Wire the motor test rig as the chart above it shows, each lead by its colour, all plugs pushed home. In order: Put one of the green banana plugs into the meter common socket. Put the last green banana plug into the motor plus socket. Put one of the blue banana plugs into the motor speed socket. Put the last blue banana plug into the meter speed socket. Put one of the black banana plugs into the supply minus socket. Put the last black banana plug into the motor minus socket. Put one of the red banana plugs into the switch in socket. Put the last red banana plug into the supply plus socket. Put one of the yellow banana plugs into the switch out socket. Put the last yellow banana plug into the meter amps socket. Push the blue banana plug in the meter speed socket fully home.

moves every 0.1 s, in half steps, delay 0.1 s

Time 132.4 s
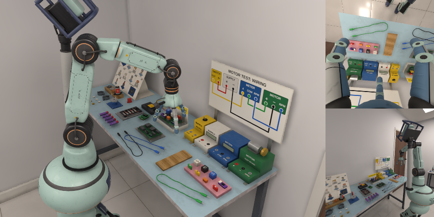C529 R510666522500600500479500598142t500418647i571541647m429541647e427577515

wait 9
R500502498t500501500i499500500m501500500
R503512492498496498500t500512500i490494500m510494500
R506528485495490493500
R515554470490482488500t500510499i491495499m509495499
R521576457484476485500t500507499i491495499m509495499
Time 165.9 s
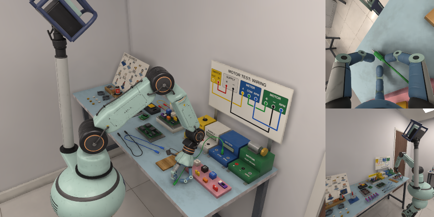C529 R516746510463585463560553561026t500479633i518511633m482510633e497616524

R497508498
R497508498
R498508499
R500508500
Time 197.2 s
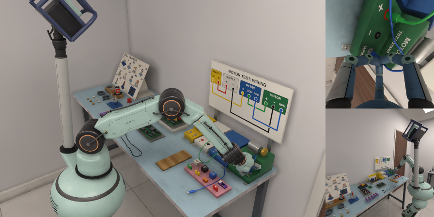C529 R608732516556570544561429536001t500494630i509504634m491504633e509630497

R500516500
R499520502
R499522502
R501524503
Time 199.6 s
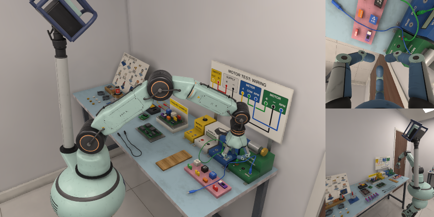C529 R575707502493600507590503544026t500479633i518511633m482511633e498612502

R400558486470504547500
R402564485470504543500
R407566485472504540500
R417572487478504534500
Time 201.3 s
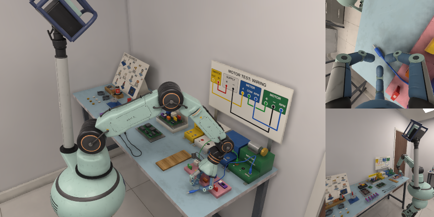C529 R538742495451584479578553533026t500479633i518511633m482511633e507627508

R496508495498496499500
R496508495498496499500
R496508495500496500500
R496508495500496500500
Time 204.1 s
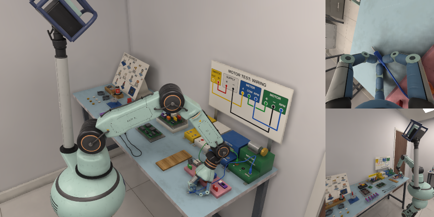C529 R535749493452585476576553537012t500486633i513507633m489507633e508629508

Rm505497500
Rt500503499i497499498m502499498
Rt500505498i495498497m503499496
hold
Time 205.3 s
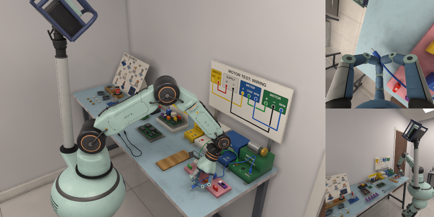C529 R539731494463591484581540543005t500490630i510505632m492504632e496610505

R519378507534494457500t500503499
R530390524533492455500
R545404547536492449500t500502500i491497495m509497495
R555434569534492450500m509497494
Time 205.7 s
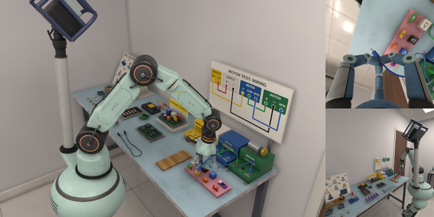C529 R545706498496600507585500553002t500492629i510503632m492503632e476591502

R564458586533492452500t500503499i491497494
R568478595532494454500
R569490600529494454500
R567498599526494455500
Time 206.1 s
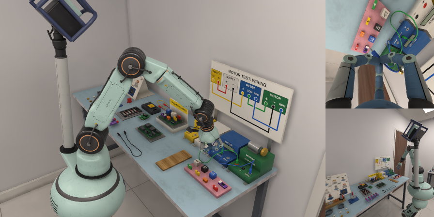C529 R560697518530591530574458552002t500492630i510503633m492503633e472588504

R567504596525494457500
R562524585521496464500
R554544566516498472500
R542558547510498483500
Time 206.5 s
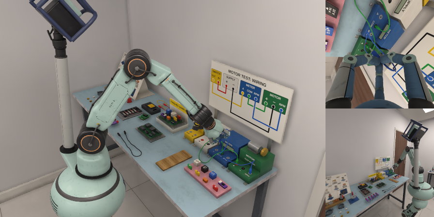C529 R574699537552573544556432546002t500492630i510503633m492503633e480594508

R532566532
R525568521
R519570518503500499500
R519566516
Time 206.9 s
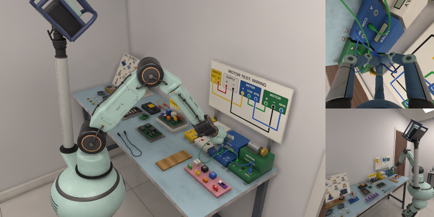C529 R581713543556569547552427544002t500492630i510503633m492503633e491605511

R518562513
R515546511
R509532508
R502516504
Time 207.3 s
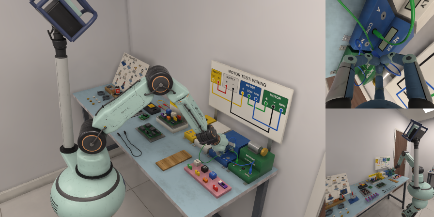C529 R584724546556568547552427544002t500492630i510503633m492503633e497611513

R502506501
hold
hold
hold
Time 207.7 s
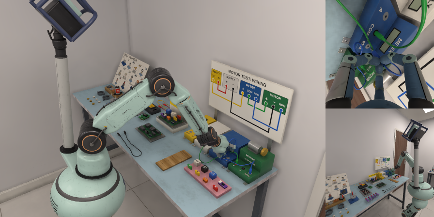C529 R585726546556568547552427544002t500492630i510503633m492503633e498613513

R500502500
R502506501499500497500
R504508500
R506510501500500496500
R506510501500500496500
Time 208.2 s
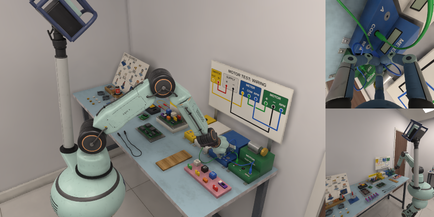C529 R586728546557567547550426544002t500492630i510503633m492503633e499615513

R506510501500500496500
R504508500
R504508500
R506504501
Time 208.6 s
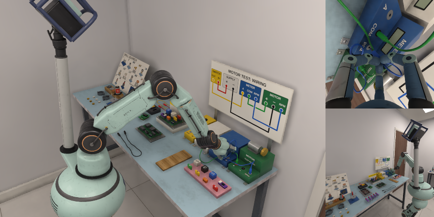C529 R587729546559566547549425544002t500492630i510503633m492503633e500617513

R506504501
R506504501
R506506501
hold
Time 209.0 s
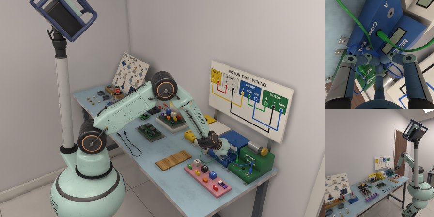C529 R588730547559566547549425544002t500493629i510504633m492503633e501618514

R500506500
R502502501
hold
hold
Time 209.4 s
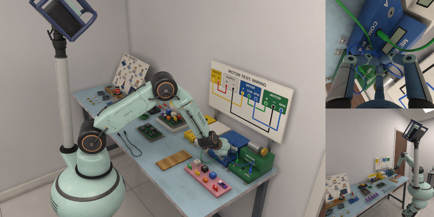C529 R589730547559566547549425544002t500493629i510504633m492503633e501618514

hold
hold
hold
R500504500
R497504501
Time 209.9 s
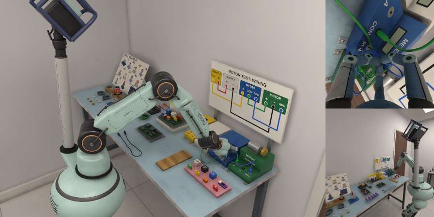C529 R589730547559566547549425544002t500493629i510504633m492504633e501618514

R496506500
R498508499
R498510499
R502500501
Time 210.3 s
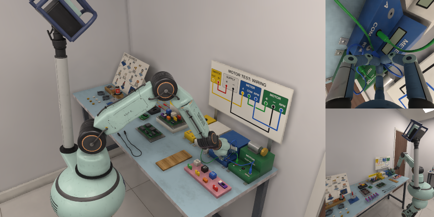C529 R588730547559565547549424544002t500493629i510504632m492504632e501618514

R502500501
hold
hold
hold
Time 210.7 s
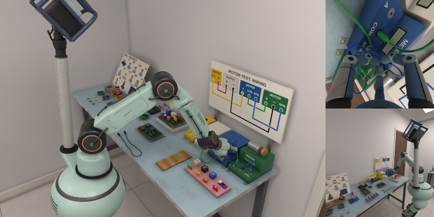C529 R588730547559566547549425544002t500493629i510504632m492504632e501618514

hold
R500498500
hold
R500496500
hold
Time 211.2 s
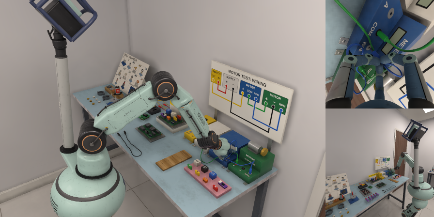C529 R588730547559566547549425544002t500493629i510504632m492504632e501617514

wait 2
R500498500
hold
R498498499
R496500500
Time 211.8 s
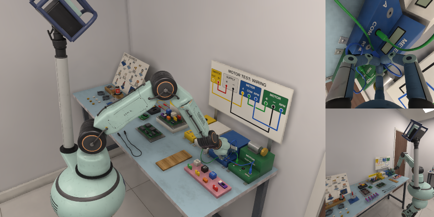C529 R588729547559566547549425544002t500493629i510504632m492504632e500617513

R497502501
R500506500
R500508500
R500508500
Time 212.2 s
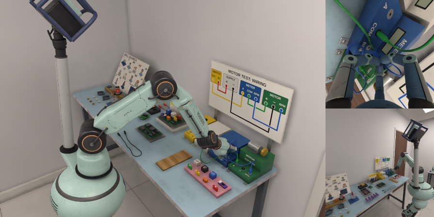C529 R587730546559566547549425544002t500493629i510504632m492504632e501617514

R500508500
R500500500
hold
hold
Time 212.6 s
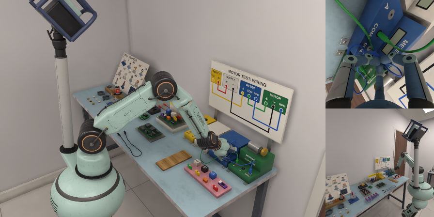C529 R587730546559566547549425544002t500493629i510504632m492504632e501617514

hold
hold
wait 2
R498498499
R498496499
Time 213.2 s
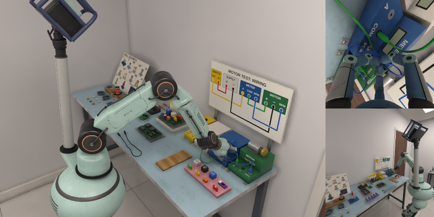C529 R587730546559566547549425544002t500493629i510504632m492504632e501617514

R498496499
R498500499
R498504499
R497506501
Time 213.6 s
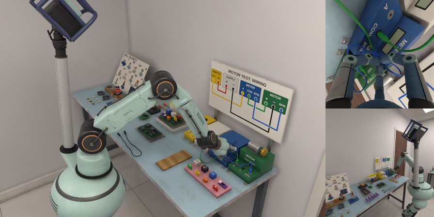C529 R587730546559566547549425544002t500493629i510504632m492504632e500617513

R499508502
R500508500
R500506500
R500504500
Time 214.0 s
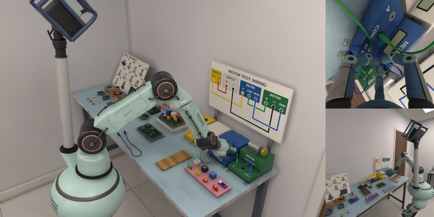C529 R587731546559566547549425544002t500493629i510504632m492504632e501618514

hold
hold
Rt500504498i487494491m513494491
R502504501t500509494i481491484m519490484
R504504500t500511492i479489480m521489480
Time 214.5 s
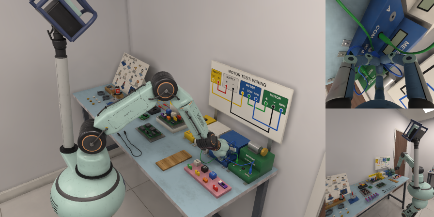C529 R587731546559566547549425544002t500493629i510504633m492504633e501618514

R506504501t500512492i478489480m522488480
R506504501m522488479
R503508502
R502512501
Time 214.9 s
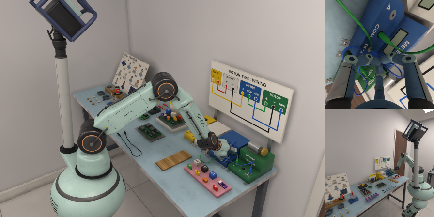C529 R588732547559566547549425544001t500494629i509504633m492504633e501619514

R502512501
R500512500
R500516500
R503518499
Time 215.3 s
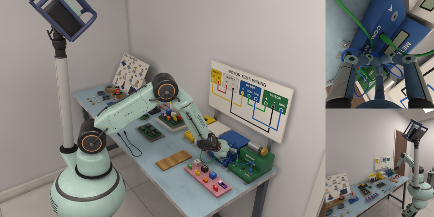C529 R588733547559565547549424544000t500495629i509504633m491504633e502620514

R503520499
R502524501
R502530501
R502530501
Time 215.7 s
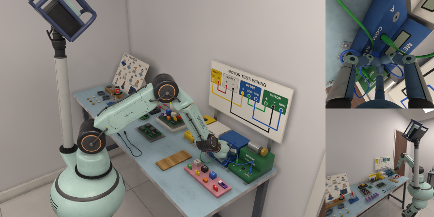C529 R587734546559565548548424543001t500496629i509505633m491505633e503621514

R502530501
R503526502
hold
hold
R502514501t500507494i480488482m521487481
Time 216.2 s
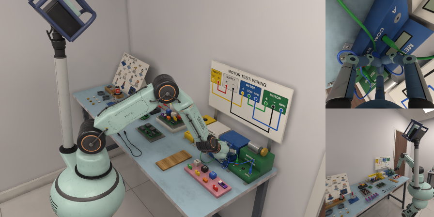C529 R587734546560565548548424543001t500496628i509506632m491506633e503621514

R500504500t500498499i491494491m510494491
Rt500487503i504502498m496502498
R500504500t500484504i509505500m490506500
R496496495t500486505i510506502m489507501
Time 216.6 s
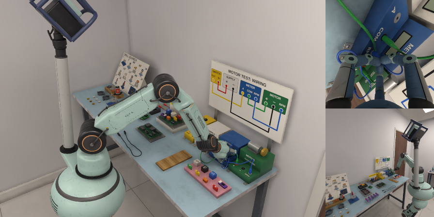C529 R587734546559566547549425544003t500493628i510505631m491505632e502620514

R489484491i507504502m491505502
R480470483t500496501i502502501m494503501
R472452477502502504500t500499500m498501500
R467422474509508517500m501499500
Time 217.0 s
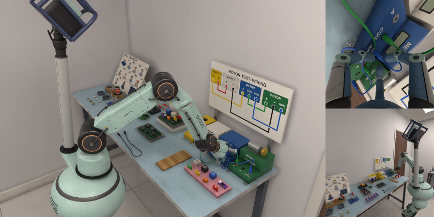C529 R584730544559566547549425544028t500478633i518511633m480512633e499614512

R463398476514516527500t500501500m502499500
R457390482515520534500
R446392489516522540500
R423420509517524542500
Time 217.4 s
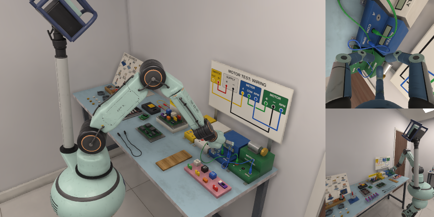C529 R575709539550572548568433529027t500479633i518511633m481511633e483597508

R404452530516528544500
R394488547514526543500
R389508556512524539500
R391518557509522536500
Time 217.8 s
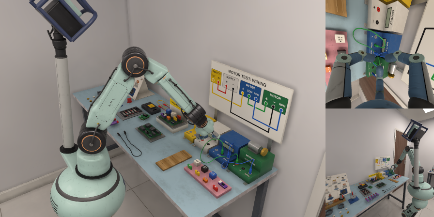C529 R554701546536580548589455507026t500479633i518511633m481511633e469588511

R392520558509522536500
R392522558509522536500
R392522558508524535500
R391520557505524535500
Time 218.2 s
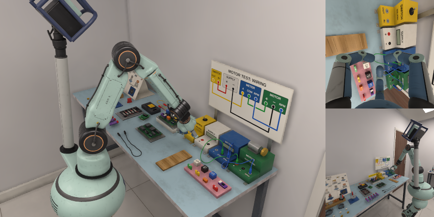C529 R530705559524584549597479488026t500479633i518511633m481511633e461584515

R392520555505524535500
R392520555505524535500
R393520556503524534500
R394520554503524534500
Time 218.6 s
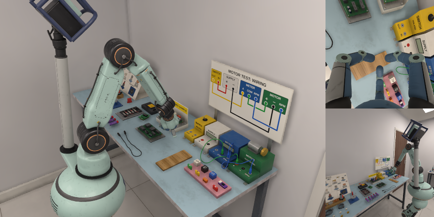C529 R506709572511587548595505469026t500479633i518511633m481511633e455583519

R394520554501524535500
R395520557501524535500
R392522558501526535500
R393520556499526534500
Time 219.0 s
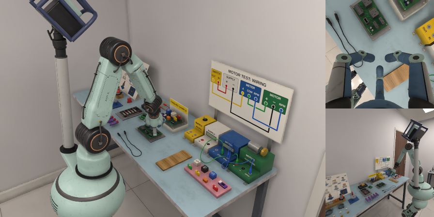C529 R483714584498588548583528452026t500479633i518511633m481511633e452583525

R393520556496524535500
R393520556496524535500
R395520557496524535500
R397524558495524532500
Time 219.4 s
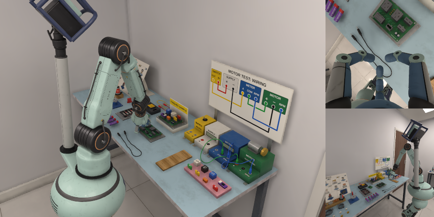C529 R459718596485587547564545437026t500479633i518511633m481511633e449586535

R404530558495522529500
R417546556495518525500
R433562551499514518500
R453572545501508510500
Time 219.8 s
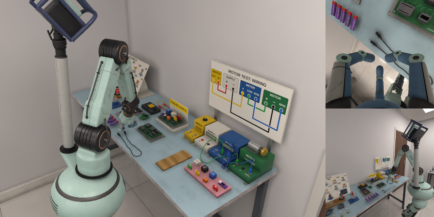C529 R439727608475585546544552427026t500479633i518511633m481511633e447593550

R471574538502504504500
R485558526
R494538515
R498518508
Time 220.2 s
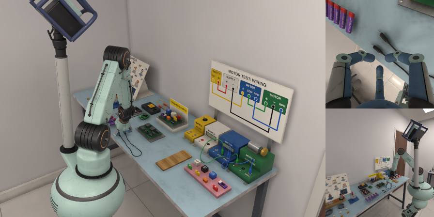C529 R433740615474584547540554426026t500479633i518511633m481511633e448604563

hold
hold
hold
R499502502501500498500
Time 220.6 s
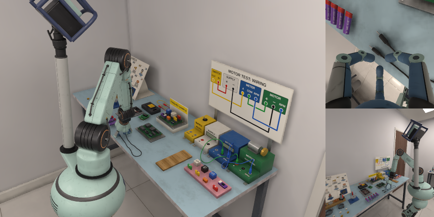C529 R433742616474584547540554426026t500479633i518511633m481511633e448605564

R497504505
R494506506499502497500
R494506506500502496500
R494506506502502497500
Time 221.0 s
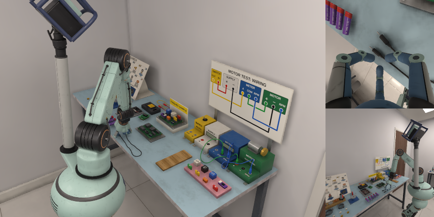C529 R432743617476584548541554426026t500479633i518511633m481511633e446605565

R494506506502502497500
R496504507
R495504509502500497500
R493506508502500497500
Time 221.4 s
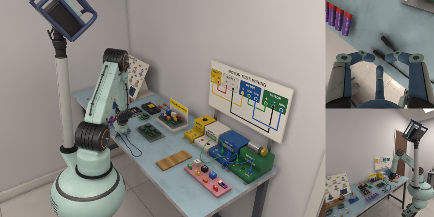C529 R431744619478584549541554426026t500479633i518511633m481511633e445606566

R494506506500502496500
R494506506
R497506505
R498508503
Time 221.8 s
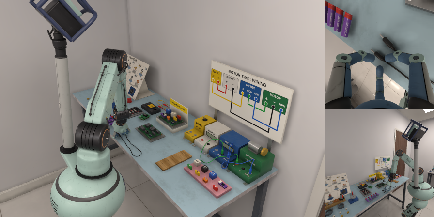C529 R430745620481585550542553426026t500479633i518511633m481511633e443607568

R499508502
R498508503
R498508503
R499508502
